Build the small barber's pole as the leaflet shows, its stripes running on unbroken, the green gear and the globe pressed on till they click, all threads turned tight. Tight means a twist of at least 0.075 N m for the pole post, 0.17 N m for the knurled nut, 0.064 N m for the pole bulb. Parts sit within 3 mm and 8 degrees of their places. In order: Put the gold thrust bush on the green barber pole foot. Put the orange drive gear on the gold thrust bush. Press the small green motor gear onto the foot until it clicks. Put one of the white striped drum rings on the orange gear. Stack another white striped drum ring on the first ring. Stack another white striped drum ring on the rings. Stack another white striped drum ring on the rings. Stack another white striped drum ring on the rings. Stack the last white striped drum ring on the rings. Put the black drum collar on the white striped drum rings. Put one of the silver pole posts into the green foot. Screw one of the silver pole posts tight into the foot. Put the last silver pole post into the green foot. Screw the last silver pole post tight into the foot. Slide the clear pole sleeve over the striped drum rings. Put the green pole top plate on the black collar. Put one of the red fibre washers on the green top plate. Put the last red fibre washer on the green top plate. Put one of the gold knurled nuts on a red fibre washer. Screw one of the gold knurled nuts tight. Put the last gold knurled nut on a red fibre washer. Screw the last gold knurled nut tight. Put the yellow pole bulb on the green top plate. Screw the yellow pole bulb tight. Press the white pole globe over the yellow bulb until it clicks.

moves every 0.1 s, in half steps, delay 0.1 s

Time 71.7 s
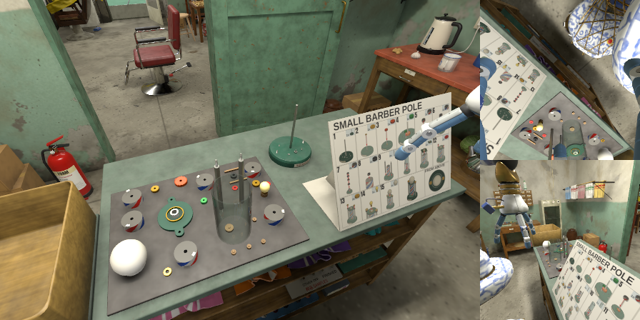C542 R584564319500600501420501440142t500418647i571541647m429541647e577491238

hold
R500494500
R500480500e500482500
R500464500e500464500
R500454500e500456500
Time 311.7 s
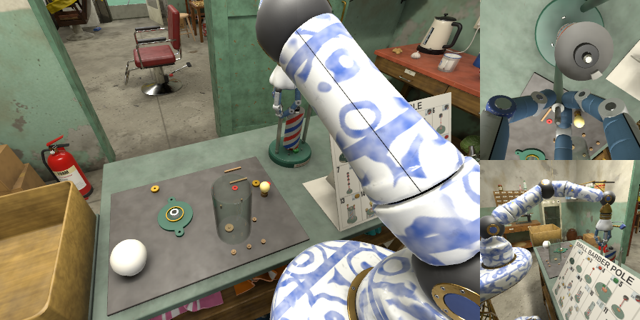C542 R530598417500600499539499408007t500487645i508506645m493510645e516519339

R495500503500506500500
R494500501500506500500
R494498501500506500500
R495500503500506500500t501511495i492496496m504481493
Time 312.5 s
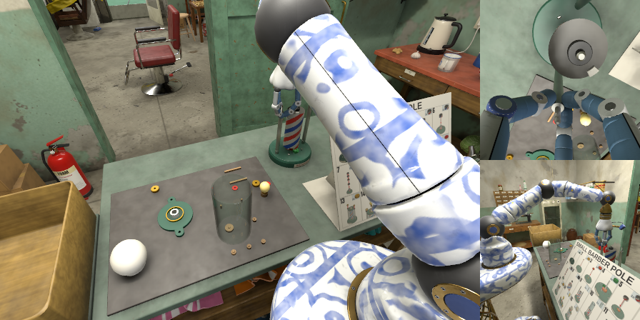C542 R530598417500600499530499405007t500487645i508506645m494510645e516520339

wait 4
Rt501509496i494497497m504487495
R498498501t500503498i498499499m502495498
Rt500499500i501500500m499500500
Rt500499500i501501500m499500500
Rt500498500i501501500m498500500
R498498501t500498500i502501500m497500500
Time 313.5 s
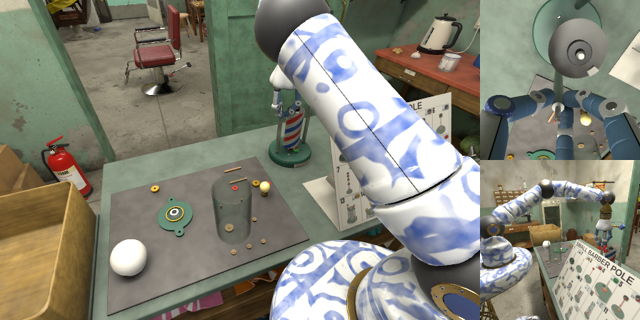C542 R530597417500600499530499405011t500485646i510507645m493512645e516519339

R500492500t500495500i506503500m493501500
R500484500t500489500i513507500m485504500
R500468500t500484501i517509501m481506501
R500450500500498500500t500481501i518510501m480507501
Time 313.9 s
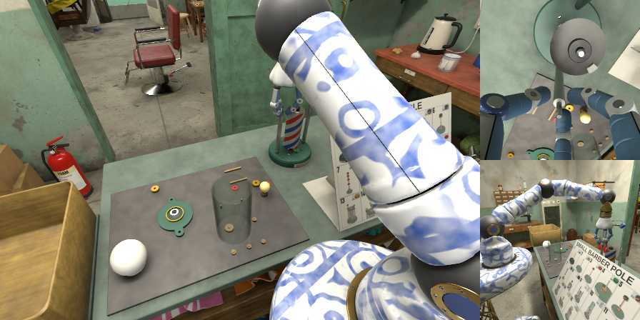C542 R530594417500600499531499405033t500474646i520512646m481514645e516518339

R499436494500492500500t500481501i518510501m482508501
R492436481501484502500t500481500i517509500m483508500
R472462447503476501500t500481500i517509500m483509500
R452494410503468501500t500481500i517509500m483509500
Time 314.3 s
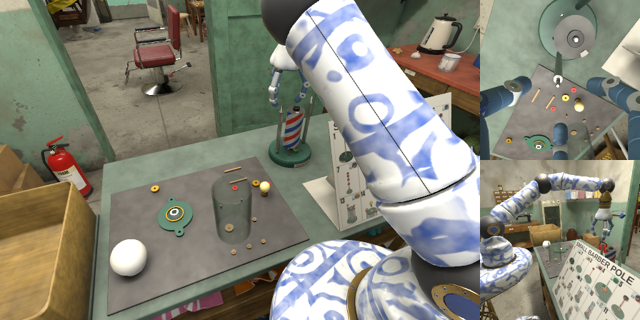C542 R528582412499600500541501409079t500451647i540523647m460524646e516510332

R441512389503464501500t500482500i517510500m483510500
R441518386503464501500t500485500i515509500m485508500e474442396
R441520386503464501500t500491500e485448399
R439520385501464502500e498452403
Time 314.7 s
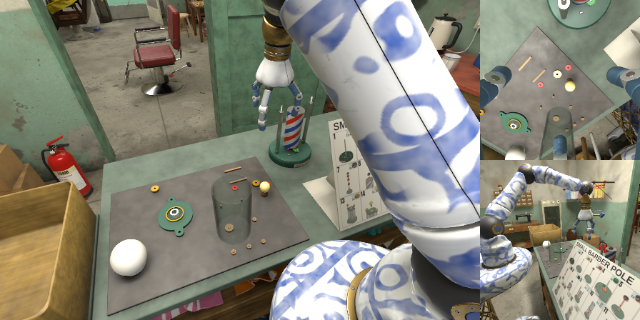C542 R515586388497600503564504423120t500431647i559534647m442534647e511496309

R440518387501464502500
R441518389501466502500
R441520389501466502500
R441520389499464503500
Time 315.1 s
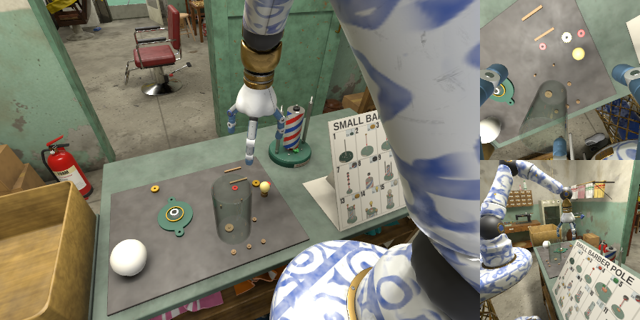C542 R502590364495600504582507442122t500430647i560535647m440534647e515487291

R443520392499466503500
R451520404499470503500
R469520442499482503500
R489520479
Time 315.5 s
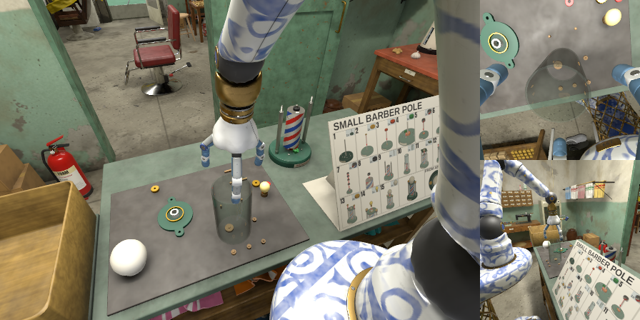C542 R492594344492600504592509461123t500430647i560535647m440534647e521483281

R499514498
R501506502500500500500
hold
hold
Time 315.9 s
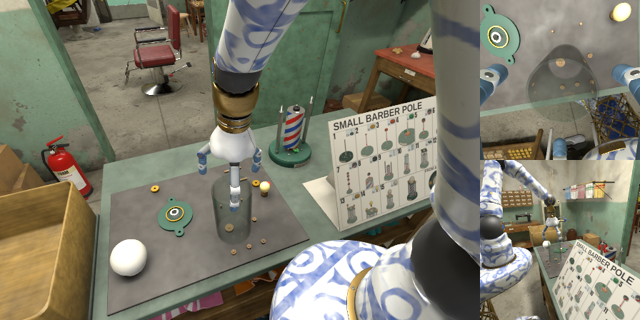C542 R492596344492600504592509461123t500430647i560535647m440534647e520484282

R502512499t500504500i498499500m502499500
R503526496t500509500i493496500m507496500
R501532497t500512500i490494500m510494500
R500528500i490494500m510494500
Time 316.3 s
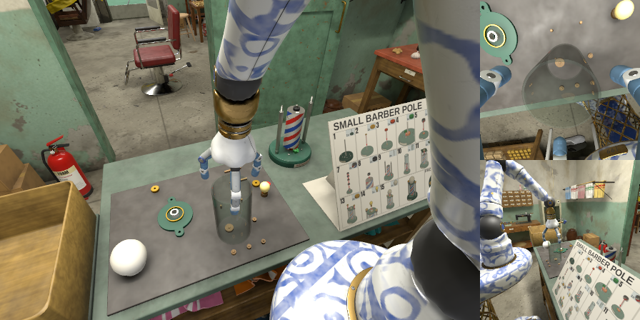C542 R492601343492600503592508462109t500438647i555532647m446531647e518485283

R500516500t500506500i490494500m510494500
Rt500504500i496498500m504498500
Rt500504500i496498500m504498500
Rt500506500i497498500m503499500
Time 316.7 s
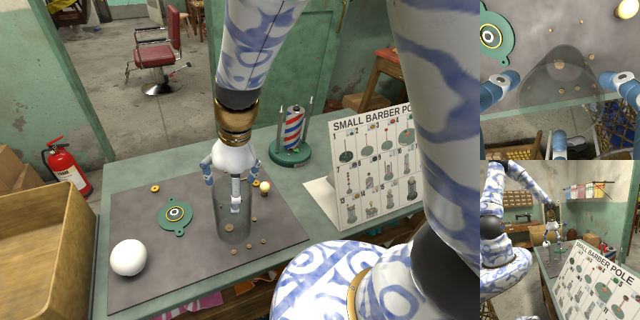C542 R492603343492600503592509461092t500445647i547527647m453527647e516486284

Rt500498500i494497500m506497500
Rt500501500i490494499m510494499
Rt500504500i486492499m513492499
Rt500506500i488494499m512494499
hold
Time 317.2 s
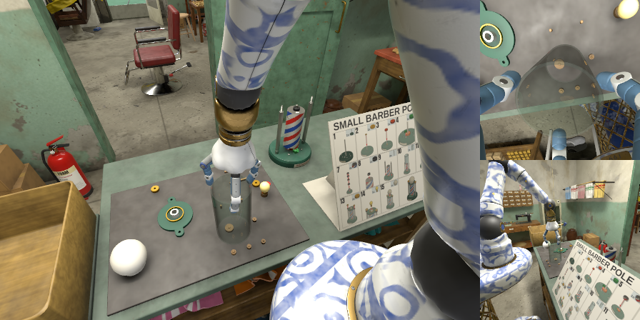C542 R492603343492600503592509461088t500445647i545525647m456524647e516486284

R501496502
R501480502500502500500i489495499
R501454502500506500500
R505420509500510500500
R512392518500514500500
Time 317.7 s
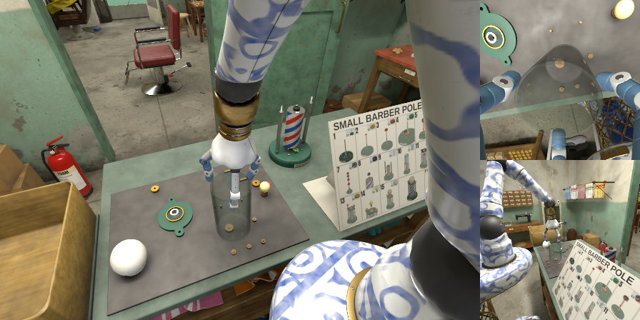C542 R493596344492600504591509459088t500445647i545525647m456524647e522483281

R523384535500516500500
R532390551500518500500
R541402569499518498500
R551418582499518498500
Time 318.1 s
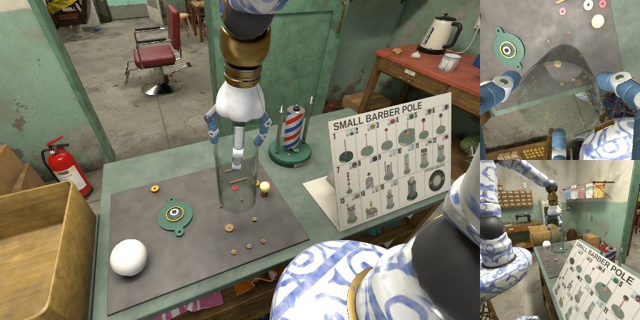C542 R498572352492600505585509448088t500445647i545525647m456524647e532479281

R558436592500518500500
R563446600500518500500
R565454604500516500500i490494499m511495499
R564460602502516499500
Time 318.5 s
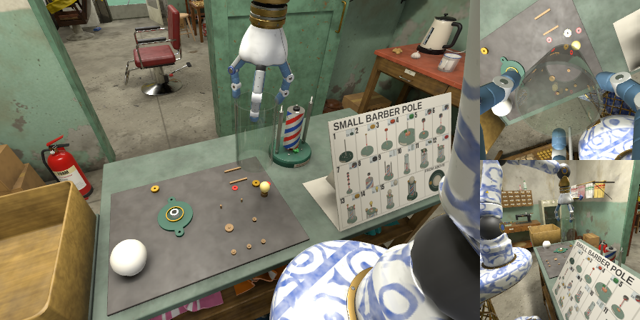C542 R510559373493600505577509437088t500445647i545525647m456524647e525483293

R565462601502516499500
R566460603502516499500
R566460603503516501500
R567460605503516501500
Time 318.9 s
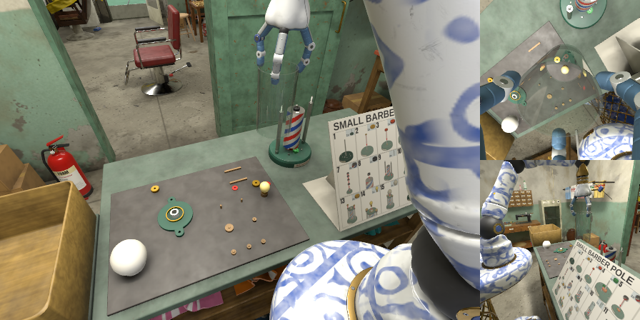C542 R524550395494600506569508428088t500445647i545524647m456524647e523491313

R567460605502516499500
R566464603502516499500
R557482590503516501500
R548504572503514501500
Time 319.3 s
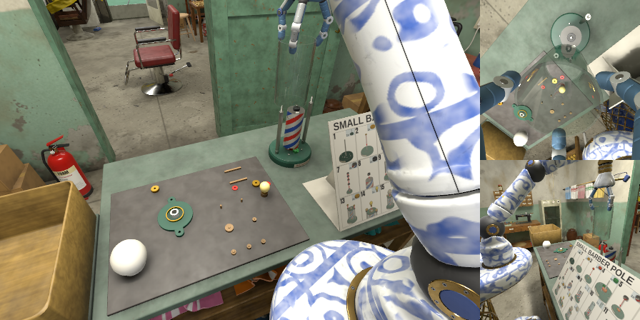C542 R538543417495600506561508421088t500445647i545524647m456524647e534505338

R528516544503510501500
R509520518503506501500i490494499m510494499
R498510501
hold
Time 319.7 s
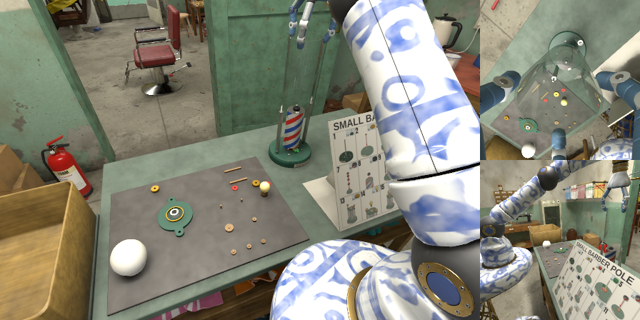C542 R542547425495600507555508417088t500445647i545524647m456524647e539510344

hold
R504506495
R507520487
R506550490e461490478
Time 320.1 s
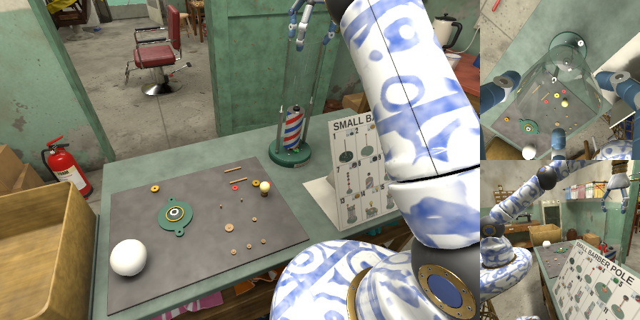C542 R543548425495600508555509417088t500445647i545524647m456523647e537508342

R502578495
R500588500
R500588500502500499500
R502590499
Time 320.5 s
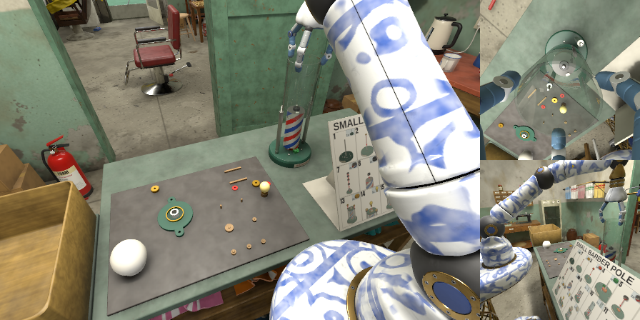C542 R543565424495600507555509417088t500445647i545524647m456523647e529509339

R499590498
R502588499
R502580499
R500558500
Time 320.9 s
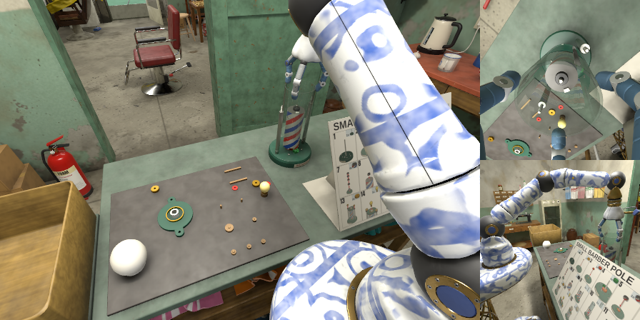C542 R543585424495600508555509417088t500445647i545524647m456523647e526513341

R500534500e489516506
R499516498
hold
Ri490493499
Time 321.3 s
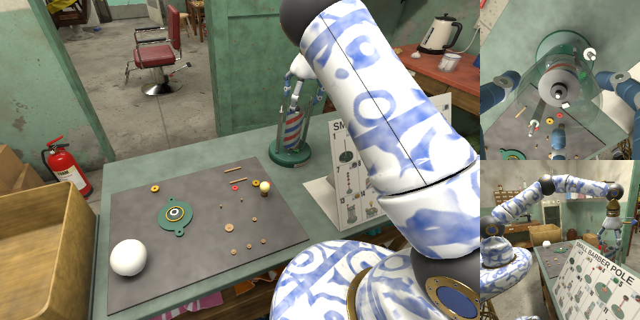C542 R543592424495600508555509417088t500445647i545524647m456523647e524515341

hold
hold
R500502500
R500506500
R500508500
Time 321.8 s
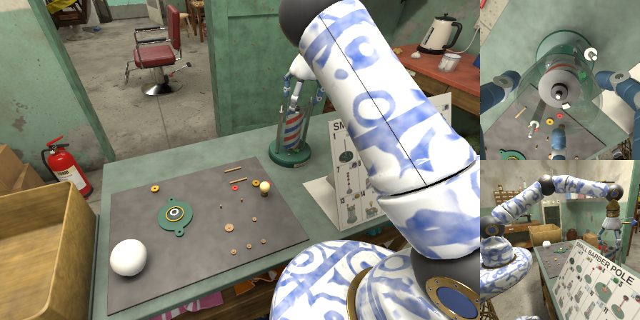C542 R543593424495600508555509417088t500444647i545524647m456523647e524516342

R500508500m509494499
R500510500
R500510500
R500508500
